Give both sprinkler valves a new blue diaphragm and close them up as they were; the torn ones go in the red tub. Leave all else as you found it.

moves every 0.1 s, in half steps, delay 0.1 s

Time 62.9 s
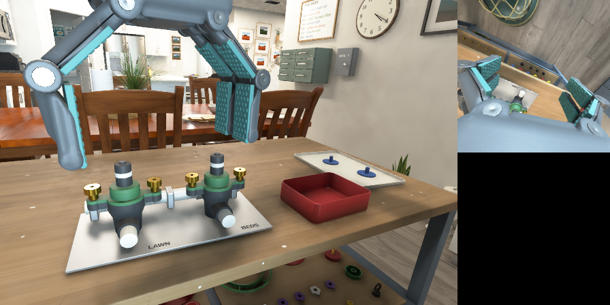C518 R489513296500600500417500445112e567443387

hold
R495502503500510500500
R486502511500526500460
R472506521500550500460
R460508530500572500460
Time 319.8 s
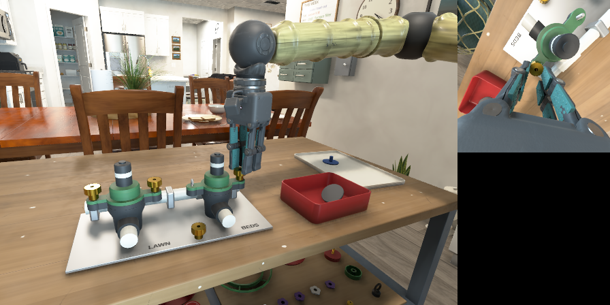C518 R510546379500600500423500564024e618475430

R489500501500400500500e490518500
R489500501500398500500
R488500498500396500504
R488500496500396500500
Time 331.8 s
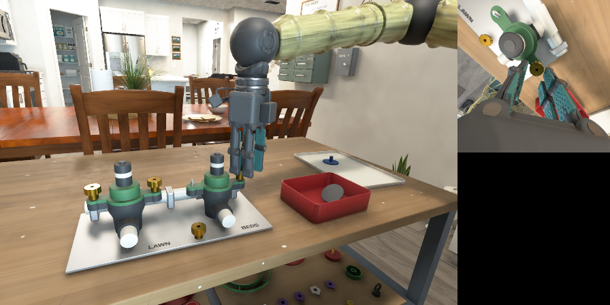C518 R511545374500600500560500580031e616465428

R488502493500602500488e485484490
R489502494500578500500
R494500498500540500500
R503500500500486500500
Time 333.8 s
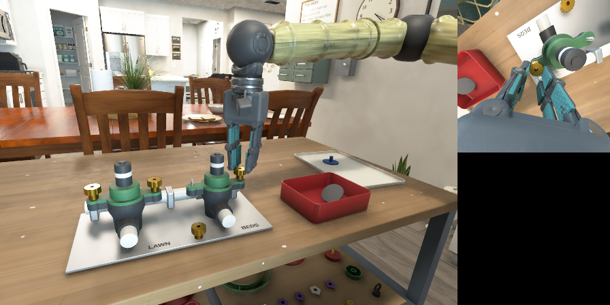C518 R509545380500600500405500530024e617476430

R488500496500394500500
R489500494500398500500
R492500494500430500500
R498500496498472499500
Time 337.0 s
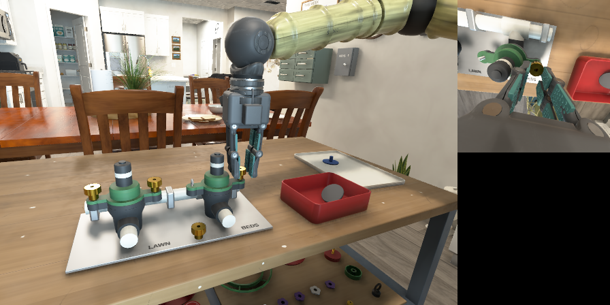C518 R509546373500600500595500532023e613461426

R511498509500396500500e516528513
R507498511500398500500e514524511
R504498511500400500500e508524509
R504498511500400500500e511522509
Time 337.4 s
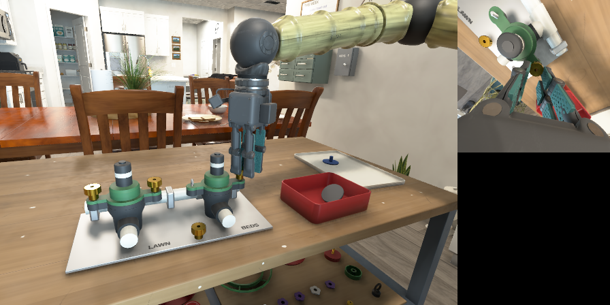C518 R511546375500600500546500589023e616467428

R501498511500400500500e509520508
R498498512500400500500e503520505
R497498510500400500500e503518505
R492498509500400500500e503516505
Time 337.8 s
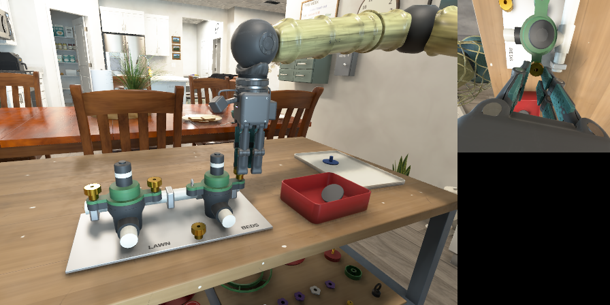C518 R511546377500600500474500597023e618471430

R491498508500400500500e497518503
R491498505499400502500e496520502
R489498504499400502500e496518502
R489498501499398502500e494516501
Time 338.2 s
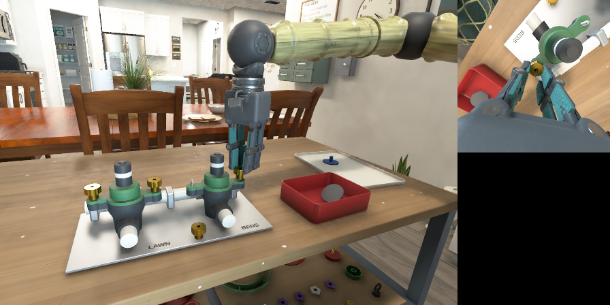C518 R510546380501600500416500554023e617475430

R488498498500396500500e494512501
R488498496500396500500e488514498
R489498494499396502500e488516498
R491498492499414502510e494514501
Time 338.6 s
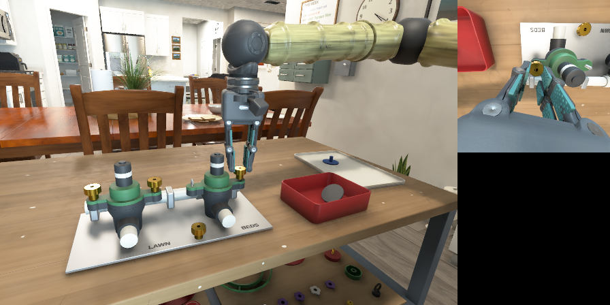C518 R507545380500600500402501480023e615478430

R497498495499452502508
R501498498500502500500
R507498503500556500500
R510498503500590500500
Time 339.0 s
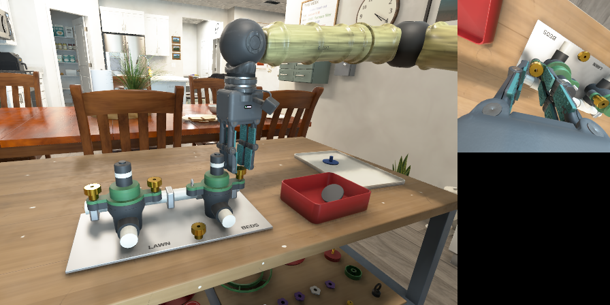C518 R506545380500600500415500447031e614480430

R514498501500602500500e512488502
R514500499500604500500e512488502
R511500496500604500500e512486502
R511498493500600500500e506486499
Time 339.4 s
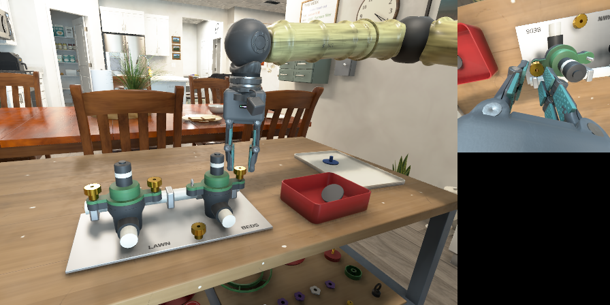C518 R509545380500600500401500516031e617477430

R511498493500598500500
R509500492500600500500
R508500491500600500500
R504500488500600500500e498484496
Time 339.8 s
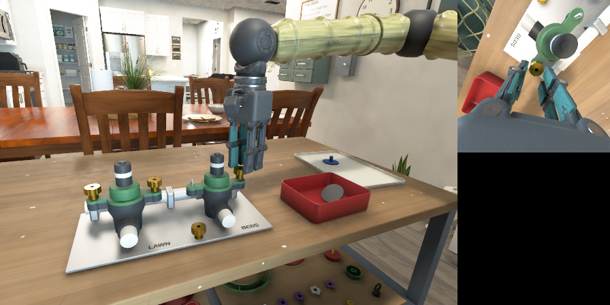C518 R511545379500600500438500579031e618473430

R503500487500600500500e500486497
R501500486500600500500e492484494
R497498487500598500500
R496498486500598500500
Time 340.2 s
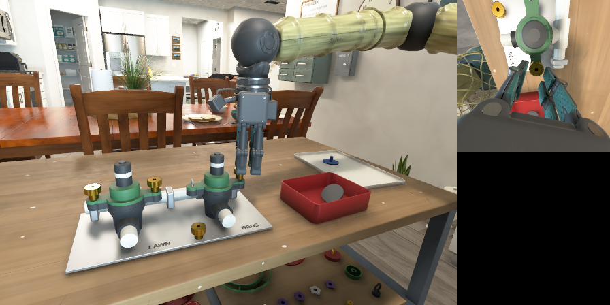C518 R512545376500600500509500600031e617469429

R494500488500602500500
R492500491500604500500e489480491
R489500494500604500500e488482490
R488504493500604500488e486478489
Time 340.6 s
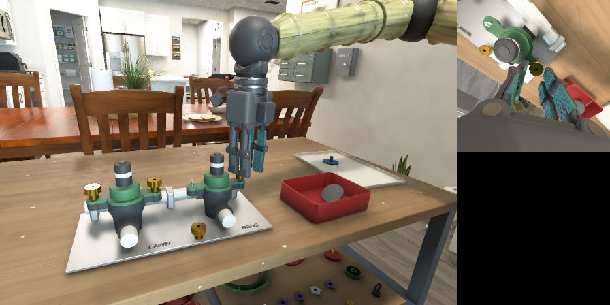C518 R510545374500600500574500567031e615464427

R489502494500578500500e489484491
R495500496500540500500
R503500500500486500500
R509500502500434500500
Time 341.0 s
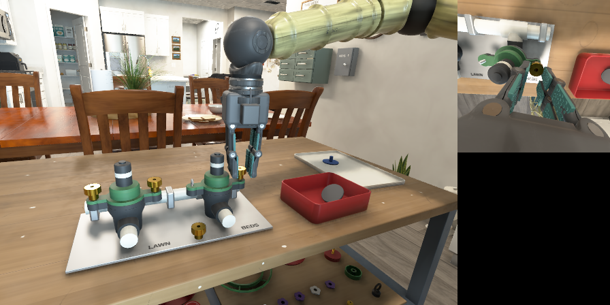C518 R508545373500600500599500517024e612461425

R512498504500404500500
R512498507500396500500e519526515
R510498510500396500500e514532514
R507498511500398500500
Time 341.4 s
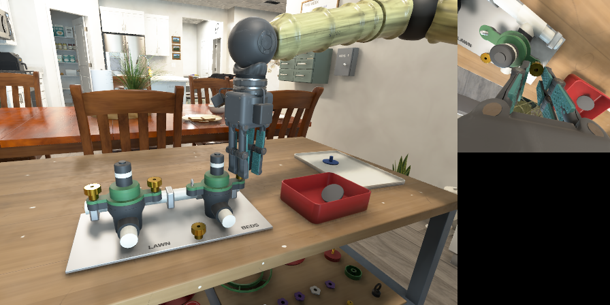C518 R510545374500600500571500570024e615464427

R504498511500400500500
R501500511500400500500
R498500512500400500500e505522507
R497500510500400500500e505524507
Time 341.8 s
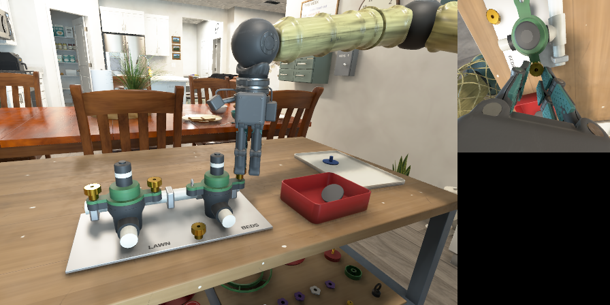C518 R511545376500600500504500600024e617469429

R495500509500400500500e503520505
R492500509500400500500e497520503
R492500507500400500500e497520503
R491500505500400500500e496518502
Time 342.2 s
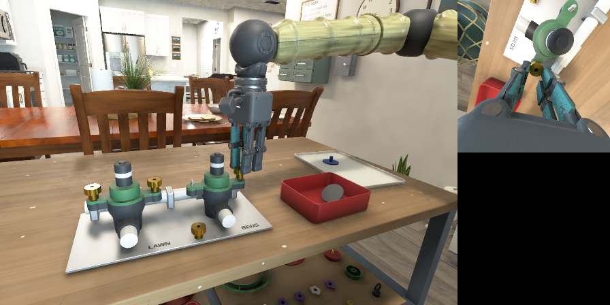C518 R511545379500600500435500576024e618474430

R489500504500400500500e496516502
R487500500500398500500e490516500
R488500498500396500500e490516500
R488500496500394500500e490516500
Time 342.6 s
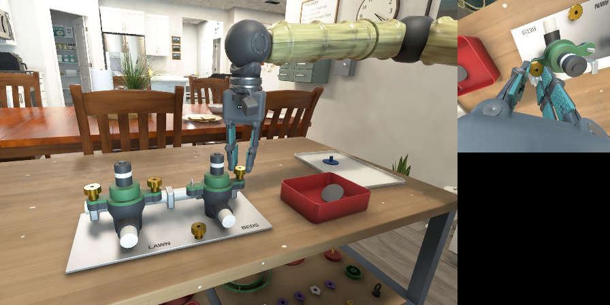C518 R508545380500600500401500512023e616477430

R489500494499398502500e487514497
R494500495499430502500e491512498
R498500496e496506499
R501500498500494500500
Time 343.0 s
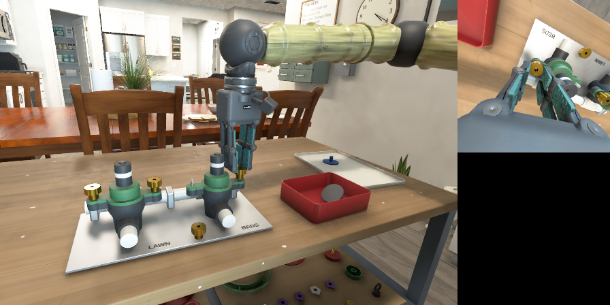C518 R506545380500600500416500446023e614480430

hold
hold
R501500498500498500510
R501500498500502500508
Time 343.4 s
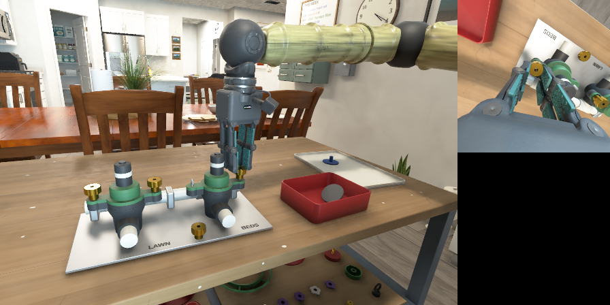C518 R505545380500600500417500444023e614480430

R507498501500540500500
R510496503500582500500
R513496503500602500500e512486502
R513498500498604499500e512488502
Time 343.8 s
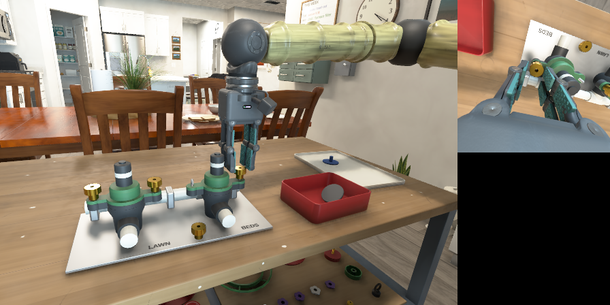C518 R507545380500600500405500470031e615478430

R513500497498602499500e510484500
R512500494500600500500e510484500
R511498493500600500500e504484498
R509500492500600500500e504484498
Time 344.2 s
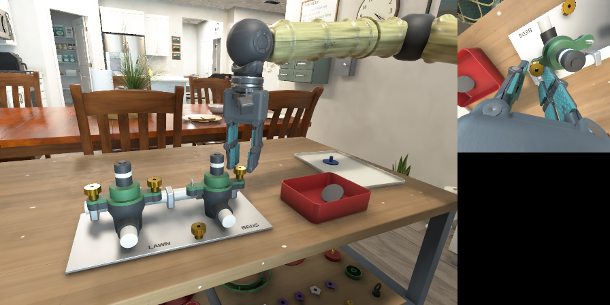C518 R509545380500600500410500544031e618475430

R508500491500600500500e504482498
R507500488500600500500e497482495
R504498488500600500500e497480495
R500500487500598500500e492484494
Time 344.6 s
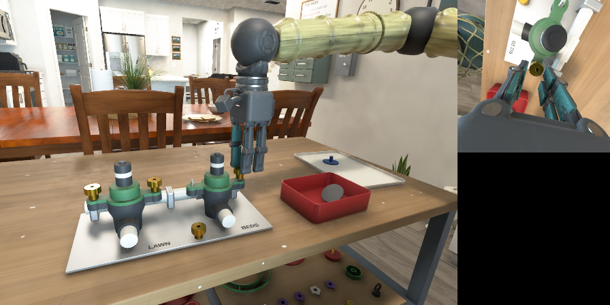C518 R511545378500600500465500593031e618471430

R497500487500598500500
R497500487500600500500
R496498486500602500500
R494498488498602499500e488480490
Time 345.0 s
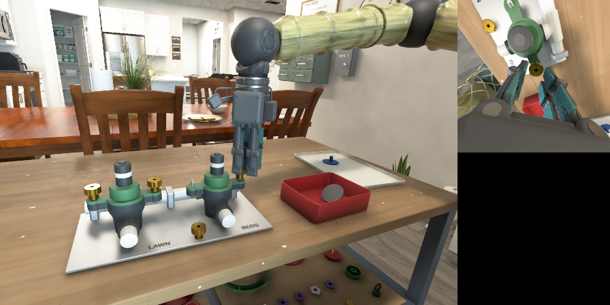C518 R511545375500600500537500593031e617467428

R491500492500604500500e488480490
R488504493500604500500e488478490
R488502493500592500488e488478490
R493500497500556500500e492488494
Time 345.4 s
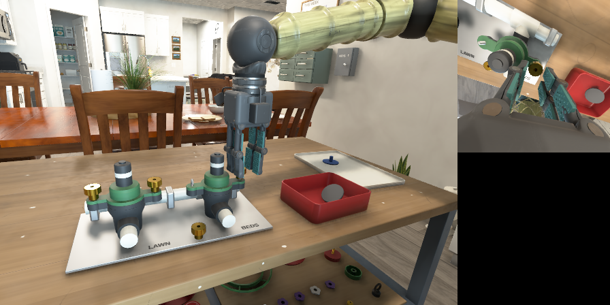C518 R509545373500600500591500541031e614462426

R500500500500510500500
R506500502500454500500
R511500506500414500500
R512500507500396500500e517526514
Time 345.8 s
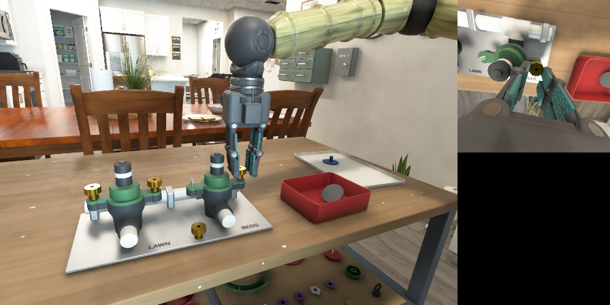C518 R509545373500600500595500531025e613461425

R510500510500396500500e513532513
R507500511500396500500
R504500511500398500500
R503500513500400500500
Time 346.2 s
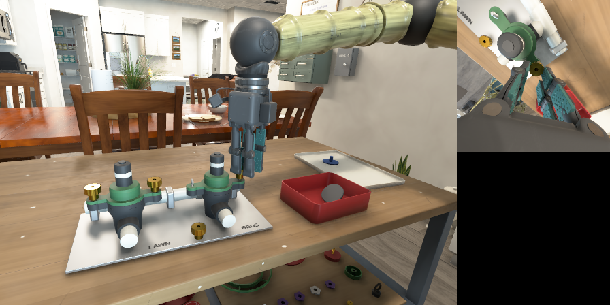C518 R511545375500600500546500589025e616467428

R500500513500400500500e507526508
R498500512500400500500
R494500511500402500500
R492500509500400500500
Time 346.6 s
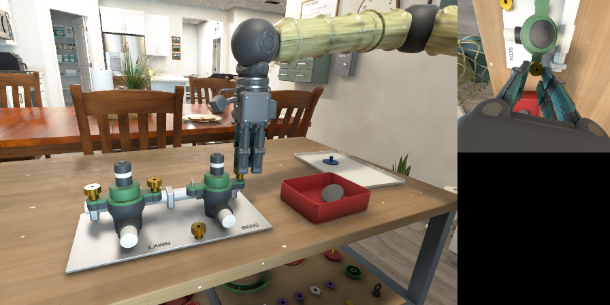C518 R511545378500600500474500597025e618471430

R491500508499400502500e497522503
R491500505499400502500e497524503
R489500504500400500500e492522501
R487500500500400500500
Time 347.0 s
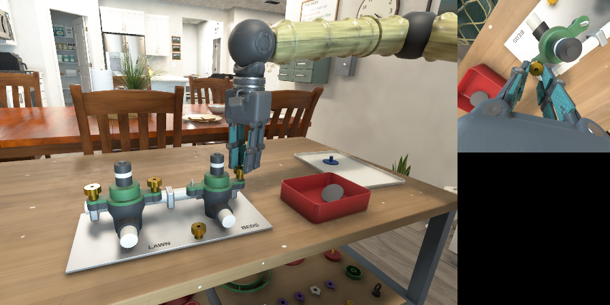C518 R510545380500600500415500553025e618475430

R488500498500396500500
R488500496500396500500
R488500493500396500500e490518500
R491500492498414499510e490518500
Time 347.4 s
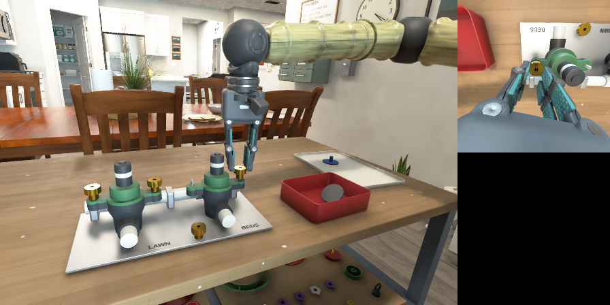C518 R507545380500600501402500480025e615478430

R497500495498452499506e493512499
R501500498499502502500
R507498501499556502500
R512496504500590500500
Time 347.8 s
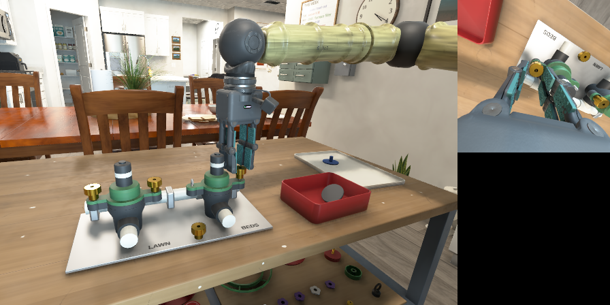C518 R506545380500600500415500447031e614480430

R512496502500602500500e512484502
R513498497500604500500e512486502
R514500496500602500500e510484500
R512500494500602500500e510484500
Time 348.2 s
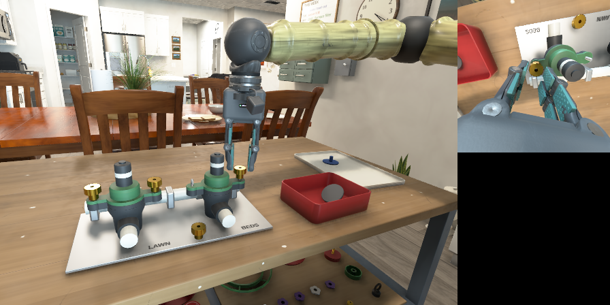C518 R508545380500600500401500516031e617477430

R509500495500600500500e504484498
R509500492498600499500e504484498
R509500489498598499500e503482497
R506498487500598500500e498482496
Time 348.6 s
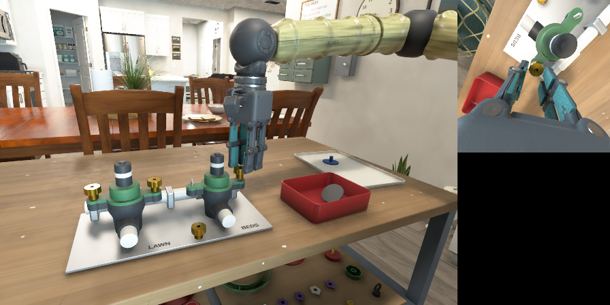C518 R511545379500600500439500579031e618473430

R503498487501600498500e497478495
R500500487500600500500e491482492
R497500487500600500500
R494498488500600500500
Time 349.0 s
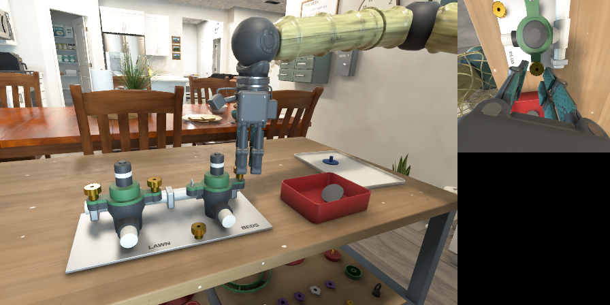C518 R512545376500600500508500600031e617469429

R494500488500602500500
R492500488500604500500e488480490
R491500492500604500500e488482490
R489504494500602500488e486478489
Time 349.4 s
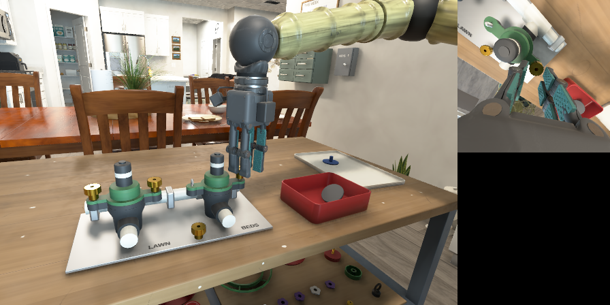C518 R510545373500600500575500567031e615464427

R491502495500578500500e488482490
R494500498500540500500
R502500501500486500500
R509500505500434500500
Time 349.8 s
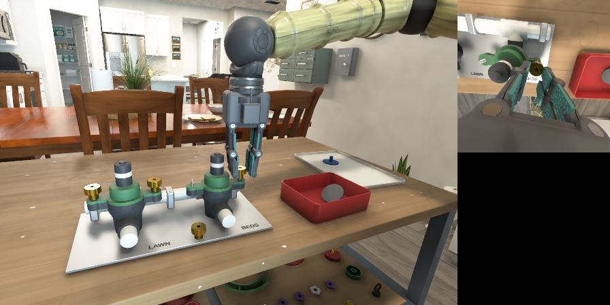C518 R508545373500600500599500517024e613460425

R511498506500404500500e513528513
R511498509500396500500
R510498510500396500500
R507498511500398500500
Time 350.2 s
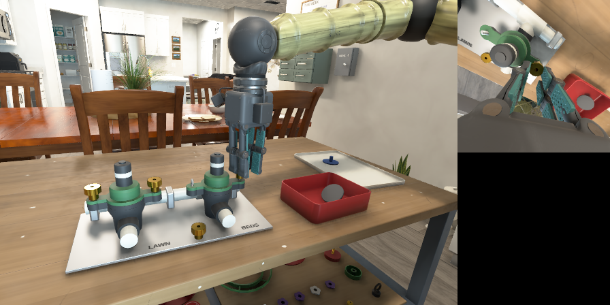C518 R510545374500600500571500570023e615465427

R504498511500400500500e512522510
R501500511500400500500e508526509
R500500513500400500500e507524508
R497498510500400500500e503520505
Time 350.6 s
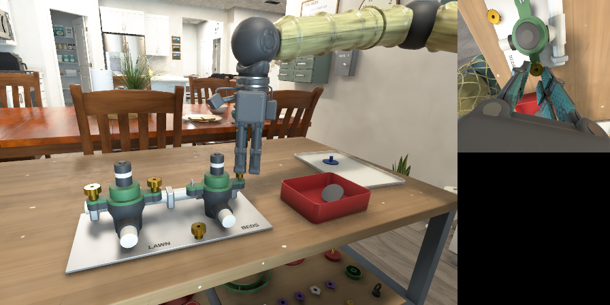C518 R511545376500600500503500600023e617469429

R495498509500402500500e502518504
R492500509500400500500e502516504
R491500508500400500500e497518503
R491498505500402500500e497520503
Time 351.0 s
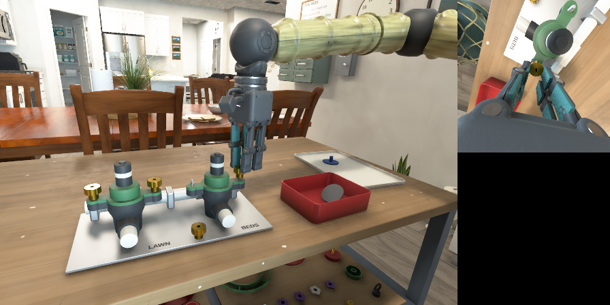C518 R511545379500600500435500576023e618473430

R489498504500400500500
R486500501500396500500
R486498499500396500500
R488498496500396500500e490518500
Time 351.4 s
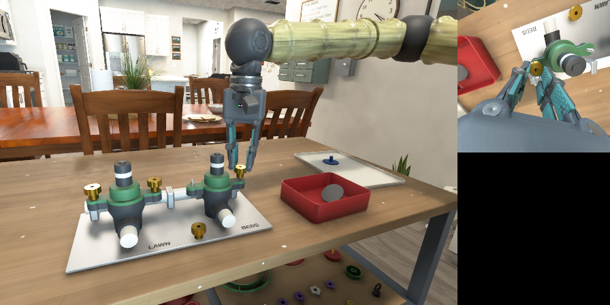C518 R508545380500600500401500511023e616477430

R488498496500398500500e490518500
R493502497500432500500e493512499
R497500497500472500500
hold
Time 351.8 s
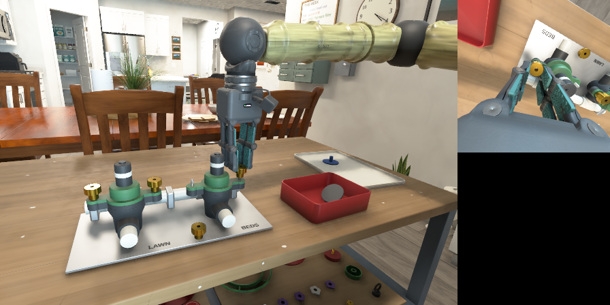C518 R506545380500600500416500446023e614480430

hold
R500486500
R501476498500506500500
R506476492500522500500
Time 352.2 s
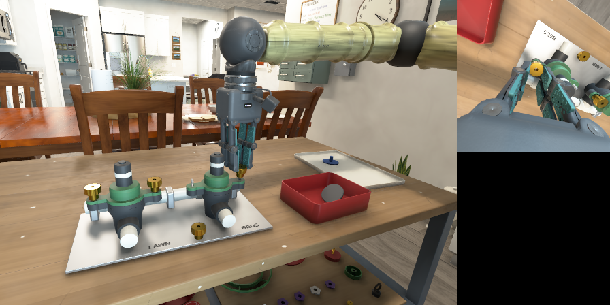C518 R506544380500600500417500444023e614479430

R514486486500544500500
R519500479500566500500
R524508473498582499500e510494503
R528514469498588499500e510496503
